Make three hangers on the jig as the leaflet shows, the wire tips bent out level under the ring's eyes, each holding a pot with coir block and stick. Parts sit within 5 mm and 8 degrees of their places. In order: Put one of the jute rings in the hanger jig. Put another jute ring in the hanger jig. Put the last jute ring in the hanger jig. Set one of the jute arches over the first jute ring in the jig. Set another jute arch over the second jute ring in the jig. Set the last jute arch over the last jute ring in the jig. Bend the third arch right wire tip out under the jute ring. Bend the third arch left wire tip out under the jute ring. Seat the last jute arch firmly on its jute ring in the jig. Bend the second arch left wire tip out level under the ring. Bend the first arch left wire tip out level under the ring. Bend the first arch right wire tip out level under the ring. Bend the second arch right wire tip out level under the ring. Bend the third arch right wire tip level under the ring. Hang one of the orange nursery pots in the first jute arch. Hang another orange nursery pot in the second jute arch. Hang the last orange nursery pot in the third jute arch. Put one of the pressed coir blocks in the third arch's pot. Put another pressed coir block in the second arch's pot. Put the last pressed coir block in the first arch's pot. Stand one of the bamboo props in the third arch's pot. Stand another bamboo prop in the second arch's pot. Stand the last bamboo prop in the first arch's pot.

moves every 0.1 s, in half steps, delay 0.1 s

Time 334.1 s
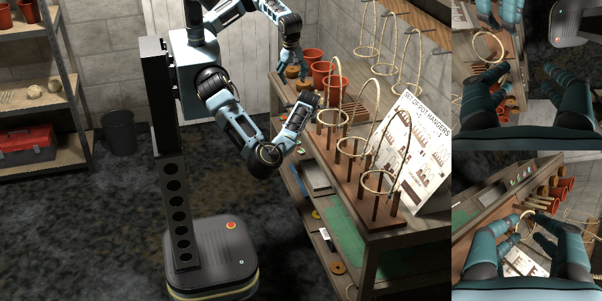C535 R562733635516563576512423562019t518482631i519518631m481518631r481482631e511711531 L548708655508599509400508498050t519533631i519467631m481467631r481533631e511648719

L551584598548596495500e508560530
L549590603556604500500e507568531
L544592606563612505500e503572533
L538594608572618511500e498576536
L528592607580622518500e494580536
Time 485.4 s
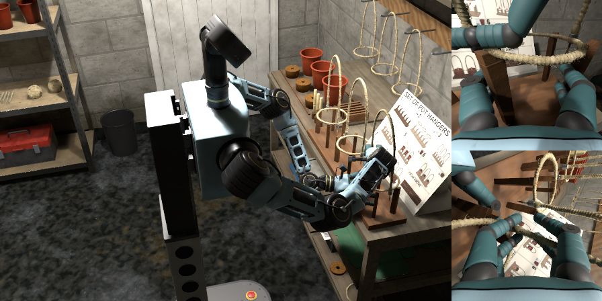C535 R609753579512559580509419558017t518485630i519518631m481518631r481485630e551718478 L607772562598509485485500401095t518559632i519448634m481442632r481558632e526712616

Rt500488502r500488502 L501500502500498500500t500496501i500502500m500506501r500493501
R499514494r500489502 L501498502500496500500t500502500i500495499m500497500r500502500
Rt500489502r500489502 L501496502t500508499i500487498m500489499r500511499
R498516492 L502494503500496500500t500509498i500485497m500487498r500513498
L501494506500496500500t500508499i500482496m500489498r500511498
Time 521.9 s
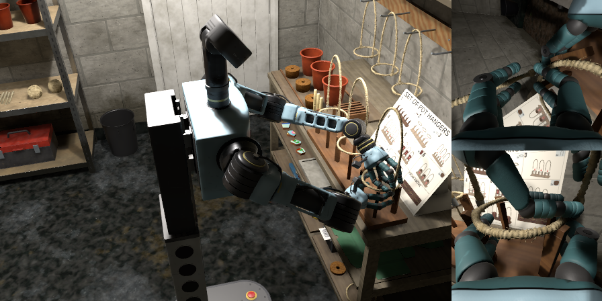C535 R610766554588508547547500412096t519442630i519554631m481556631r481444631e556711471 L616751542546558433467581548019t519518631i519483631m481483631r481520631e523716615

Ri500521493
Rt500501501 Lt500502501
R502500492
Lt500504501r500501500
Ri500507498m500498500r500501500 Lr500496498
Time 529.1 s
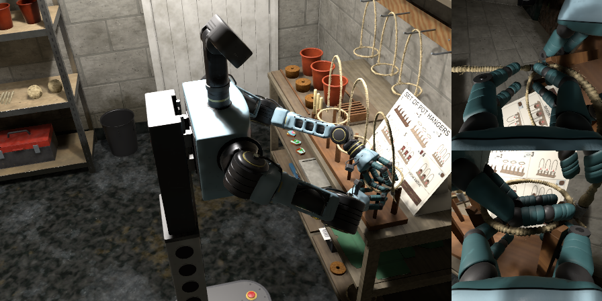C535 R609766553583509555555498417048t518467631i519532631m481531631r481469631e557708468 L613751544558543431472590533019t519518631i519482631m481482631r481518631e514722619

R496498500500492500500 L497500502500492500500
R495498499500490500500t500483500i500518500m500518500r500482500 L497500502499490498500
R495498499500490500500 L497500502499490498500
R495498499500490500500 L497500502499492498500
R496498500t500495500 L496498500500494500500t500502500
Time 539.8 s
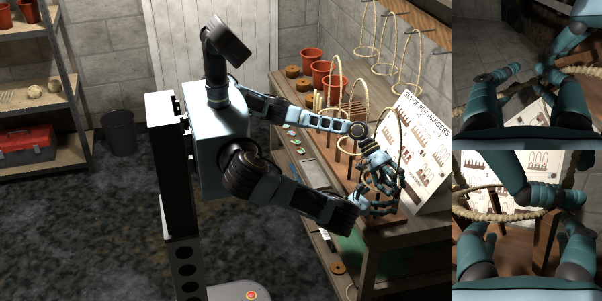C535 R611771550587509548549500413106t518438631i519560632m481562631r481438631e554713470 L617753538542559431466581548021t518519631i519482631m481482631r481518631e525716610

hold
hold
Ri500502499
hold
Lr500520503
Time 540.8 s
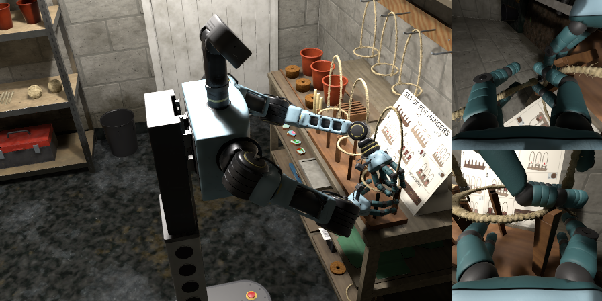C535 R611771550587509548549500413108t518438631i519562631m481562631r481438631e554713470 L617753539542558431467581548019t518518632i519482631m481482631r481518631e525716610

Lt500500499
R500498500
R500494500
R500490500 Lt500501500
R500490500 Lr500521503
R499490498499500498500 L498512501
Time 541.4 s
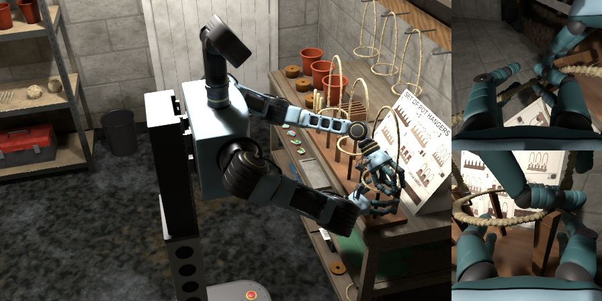C535 R611770550587509548549500413109t518438631i519562631m481562631r481438631e555712470 L617753539542558431467581548019t518518631i519482631m481482631r481518631e525716610

R501488497496500498500
R501488495492500495500
R501488495490500494500 L496514500
R502488496489502493500
R502488496488502491500i500505498 Lt501502501
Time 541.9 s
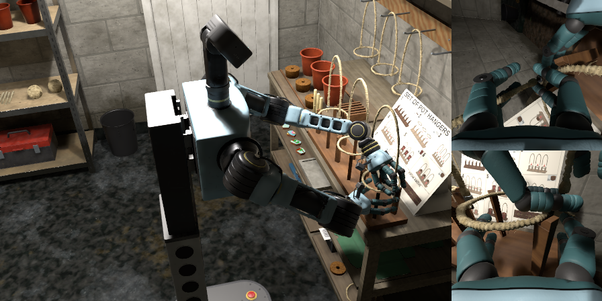C535 R611769550587509548549498413104t518438631i519558632m481562631r481438631e555711468 L618752539542558431467581548018t518517630i519482631m481482631r481516631e525716610

R502488496489502493500i500507498 Lr500523503
Ri500508497 Lt500504502r500525504
Ri500510497 Lt500505502
Ri500511496 Lt500506502r500526504
Ri500512496 Lt500507502r500527504
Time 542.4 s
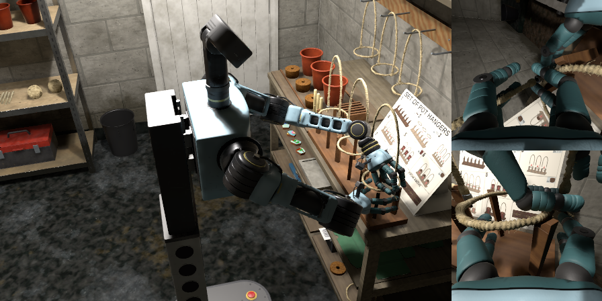C535 R611768550588509547548495412103t518438631i519557633m481562631r481438631e555711469 L617752539542559431467581548017t519515631i519482631m481482631r481515630e525716610

Ri500513495 Lr500528504
Ri500514495 Lt500508502
Ri500515494 Lr500529503
Ri500515494 Lt500508501
Ri500516494 Lt500509501r500530503
R502490496i500517494
Ri500517493 Lt500509502r500530503
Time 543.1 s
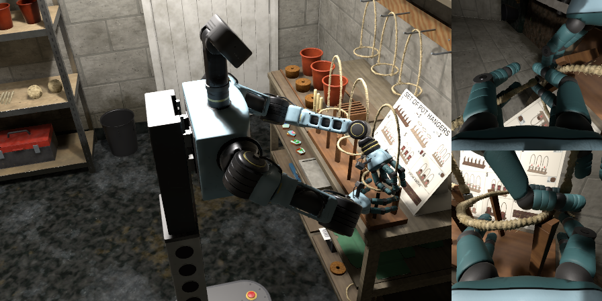C535 R611769550587509548548495412105t518438631i519558632m481562631r481438631e555711469 L617752539542559431466581548018t519517630i519482631m481482631r481516631e525716610

Ri500517493 Lr500531502
Ri500517493 Lt500509502
hold
Lr500530502
Lt499506501
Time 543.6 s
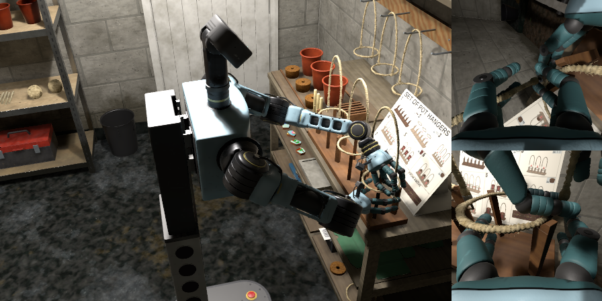C535 R612768550588509547548495412112t518438631i519568629m481562631r481438631e555711468 L617752538542559431466581548022t519521632i519482631m481482631r481519631e525716610

Ri500508496 Lt499505501
Ri500506497 Lt499504501r500528502
Ri500503498
Ri500500499 Lt500503500r500527502
Ri500498501 Lt500502500
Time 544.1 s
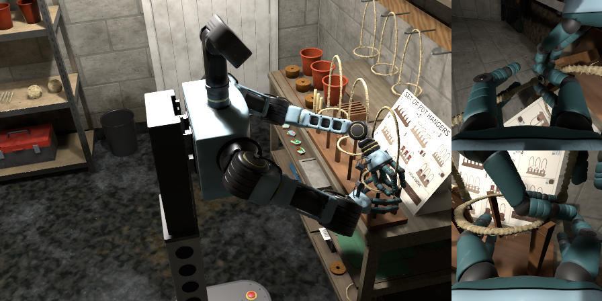C535 R612768549588509547548494412112t518438631i519571627m481562631r481438631e555711468 L617752538542559431467581548022t518521632i519482631m481482631r481520631e525716610

Ri500497502 Lr500526502
Ri500496502 Lt500501500
Ri500494503
Ri500493503 Lt500500501
Ri500492503 Lr500525503
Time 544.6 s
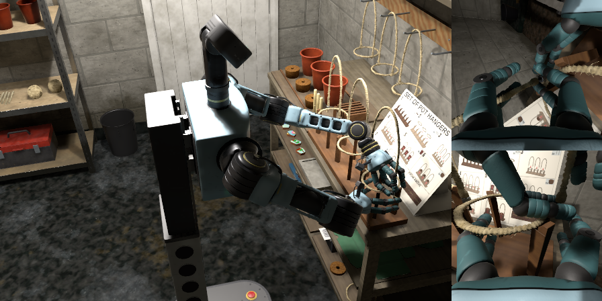C535 R612768549588509547547494412112t518438631i519568629m481562631r481438631e555711468 L617752539542559431467581548021t518520632i519482631m481482631r481519631e525716610

Ri500491503 Lt501500501
Ri500491503 Lt501499500
Ri500490503 Lr500525503
Ri500490503
Ri500489504 L497514499
Ri500489504 L497510499
R498498504497500499500i500489503 L497508499t500500499
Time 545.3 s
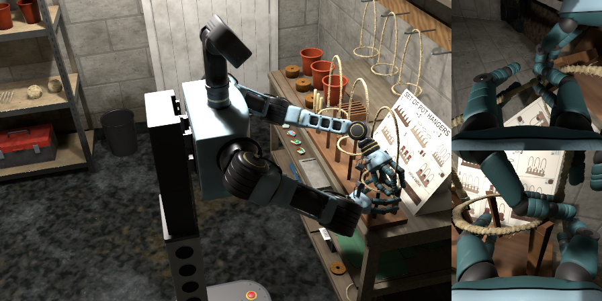C535 R612768549588509547547494412111t518438631i519565630m481562631r481438631e555711468 L617753539542559431467581548020t519519632i519482631m481482631r481518631e525716610

R499498505i500489503 L497504499r500525503
R499498505500498500500 L497504499t499499499
L496502498r500523502
R498500504500498500500 L496502498
R495502503501498502500 L496500498r500519501
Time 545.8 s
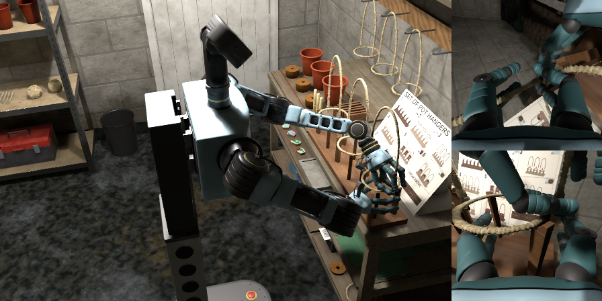C535 R612768549588508547547496412107t518438631i519560632m481562631r481438631e555711468 L618752539542559431466581548019t518518631i519482631m481482631r481523633e525716610

R495502503504498502500 L496500498r500517501
R495504503505496504500i500495501 L496500498r500515501
R495508503505498504500i500497501 L495500499r500512501
R497512502i500499500 L496500500r500510501
R497516502i500503499 L496500500r500507500
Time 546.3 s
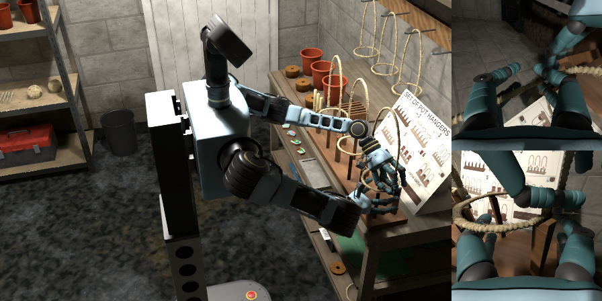C535 R612769550587509548549500413101t518438631i519555633m481562631r481438631e555711468 L618751538542559431466581548019t518518631i519482631m481482631r481527633e526716610

R497518502i500506498 Lr500505500
R498516501 L497500499r500503500
Ri500504499 Lr500501500
R498504501 Lr500499500
Lr500497500
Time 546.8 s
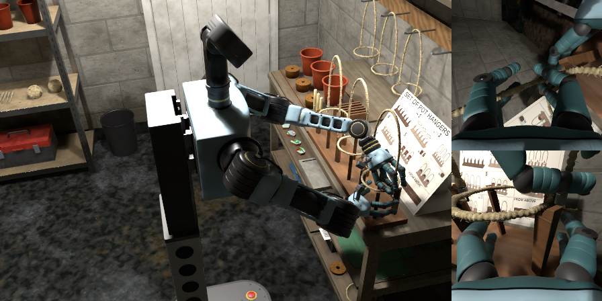C535 R612772550587509548548500413107t518438631i519561631m481562631r481438631e554713470 L617751538542559430466581548019t518518631i519482631m481482631r481527633e526716611

Ri500501500 Lr500496499
Lr500495499
Lr500495499
Lr500495499
hold
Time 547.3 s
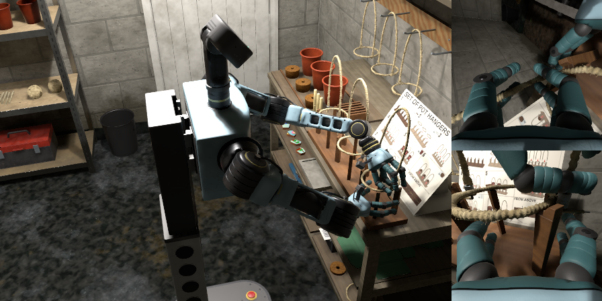C535 R611772550587509548548500413108t518438631i519562631m481562631r481438631e554713470 L617751538542559430466581548019t518518631i519482631m481482631r481521632e526716610

hold
hold
R480500493 L495488499
R461502488 L490478499502502496500
R443504482e497502483 L487470498504502495500
R435504480t501507500i500494500m500494500r500505500e497504483 L487468498503504494500
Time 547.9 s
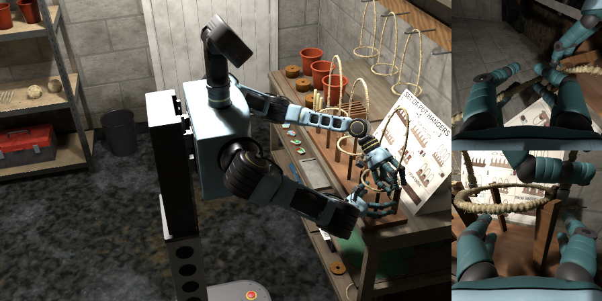C535 R608772549587509548549500413108t518438631i519562631m481562631r481438631e554713469 L617749538542559431467581548019t518518631i519482631m481482631r481519631e525716611

R434504479t501513500i500488500m500488500r500511500 L489474497
R436506478499502498500t500512500i500489500m500489500r500511500 L492482498
R451504476499506498500t500512500i500489500m500489500r500511500 L494490497
R465502476496508498500t500512500i500489499m500489499r500511499 L494492497
R477502476496510498500t500512500i500489500m500489500r500511500 L492494498
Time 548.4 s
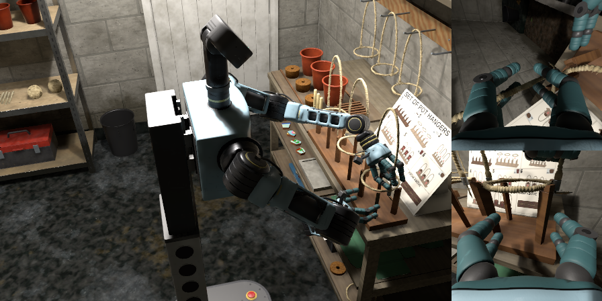C535 R596773545588509547547499412079t519454631i519549631m481549631r481451631e553715465 L615745538542558431469581550019t518518631i519482631m481482631r481519631e525715613

R484502477495512496500t500511500i500489500m500489500r500511500
R489502477495514496500t500505500i500490500m500490500r500511500 L493496500
R491500477494514497500t500504500i500495500m500495500r500505500
R493500476495514499500i500495500m500496500r500505500 L497498502502498499500
R491502477495512499500t500506499i500493499m500493499r500507499 L498498504502496499500
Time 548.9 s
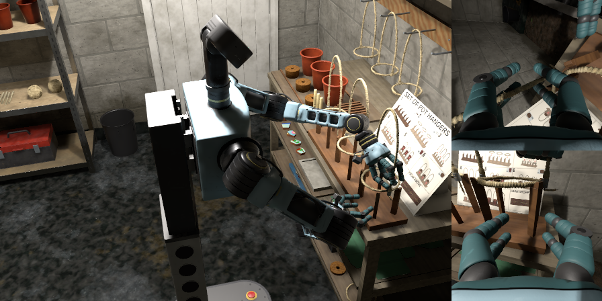C535 R593774540592509539539495408053t519466631i519536631m481535631r481464631e551716464 L614744538542558431469581550019t518518631i519482631m481482631r481519631e525715614

R491502477496512498500t500501500i500498500m500498500r500502500 L499498505500494500500
R491500477495512496500t500499500 L498498508500492500500
R492500479495514496500r500499500 L496500509500490500500
R492500479495512499500 L493500509500486500500
R494500485497508499500 L492500510500486500500
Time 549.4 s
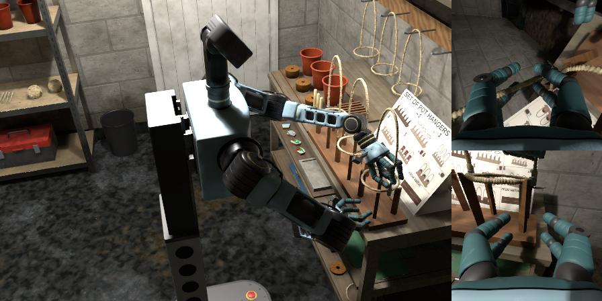C535 R592774535595509529530491405049t519467631i519533631m481533631r481467631e550718463 L614744539546559434466581548019t518518631i519482631m481482631r481519631e523715616

L490498511500484500500e490500518
L488498514500484500500
L482496520500484500500
L465494532500486500500
L452490545
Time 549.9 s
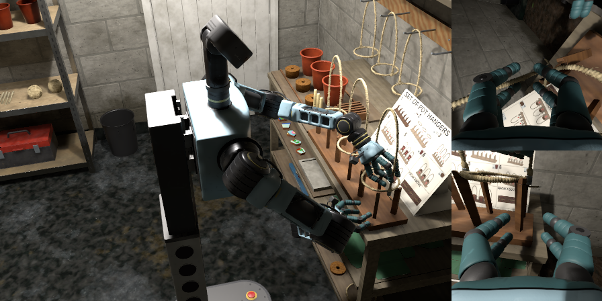C535 R592774534596509528528490405049t519467631i519533631m481533631r481467631e549719462 L612744543554559439461581544019t518518631i519482631m481482631r481519631e520716621

L440484561500502500500
L437476570500514500500
L436472573500522500500
L439470570500528500500
L448474558500526500500
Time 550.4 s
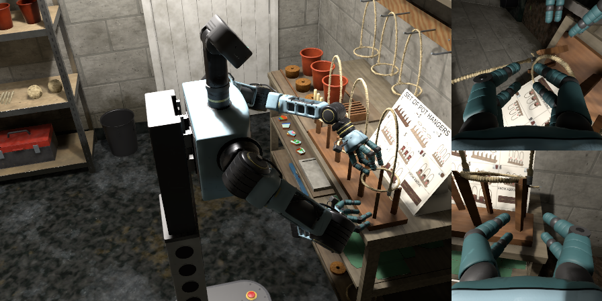C535 R592774534596509528528490405049t519467631i519533631m481533631r481467631e549719462 L600740557549559436465581547019t518518631i519482631m481482631r481519631e509713634

L459478545500522500500
L474484527
L485490514
hold
hold
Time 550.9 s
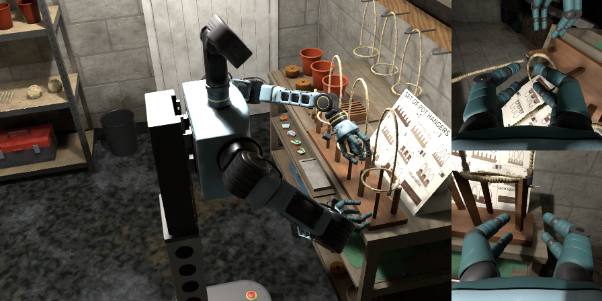C535 R592774534596509528528490405049t519467631i519533631m481533631r481467631e549719462 L594737563543559431469581550019t518518631i519482631m481482631r481519631e505711639

hold
B500501500
B500507500
B501518501
B501531501
B501543502
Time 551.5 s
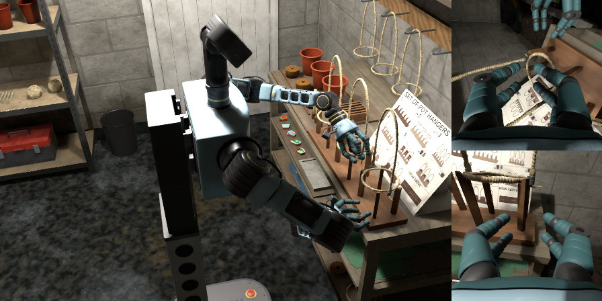C535 R591774536596509528529491405049t519467631i519533631m481533631r481467631e549719466 L594737565543559432469581551019t518518631i519482631m481482631r481519631e504711643

B501551502
B501556502
B501558502
B502557503
B502553503
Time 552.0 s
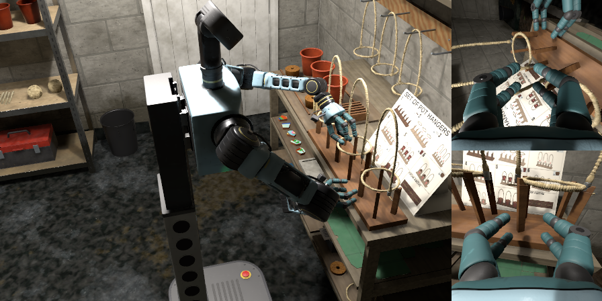C535 R586774569595509529529490405049t519467631i519533631m481533631r481467631e544719500 L588737598543559432469581550019t518518631i519482631m481482631r481519631e497711677

B501545502
B501535501
B501524501
B500511501
hold
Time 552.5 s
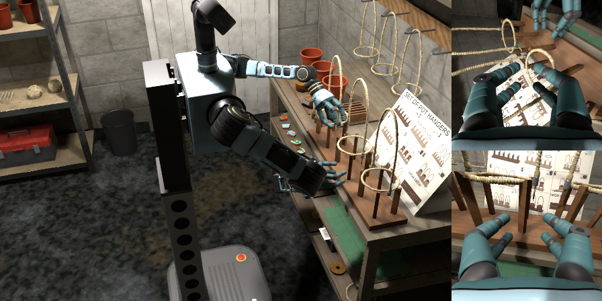C535 R582774590595509529530490405049t519467631i519533631m481533631r481467631e541719517 L584737619544559432469581549019t518518631i519482631m481482631r481519631e494711693

hold
hold
hold
hold
hold
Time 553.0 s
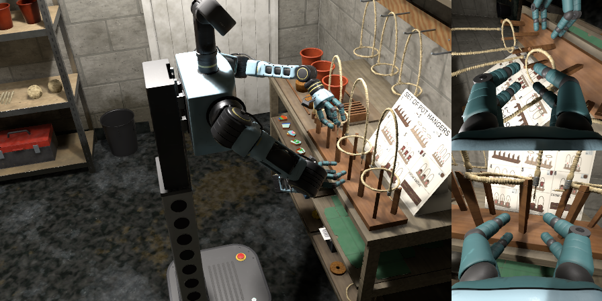C535 R582774589595509529530490405049t519467631i519533631m481533631r481467631e541719517 L584737618544559432468581550019t518518631i519482631m481482631r481519631e494711693

hold
hold
R509496504503496501500t500499500i500501500m500501500r500499500 L509508481500494500500
R521492508506492503500 L522518462500488500500
R530488512509488504500 L536530439500482500500
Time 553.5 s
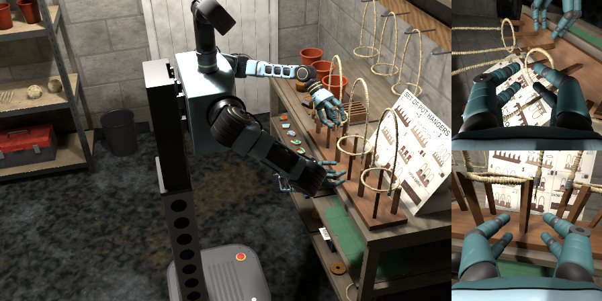C535 R583774590595509530530491405050t519467631i519533631m481533631r481467631e541718517 L585737618544559432468581549019t518518631i519482631m481482631r481519631e494711693

R533488513511488503500t500496500i500504500m500504500r500496500 L547538426500478500500
R534488515511488503500 L554542417500474500500
R533490517509488504500 L552542416502474499500
R527492519506490503500 L549534425501484497500
R521494520 L546526436501494497500
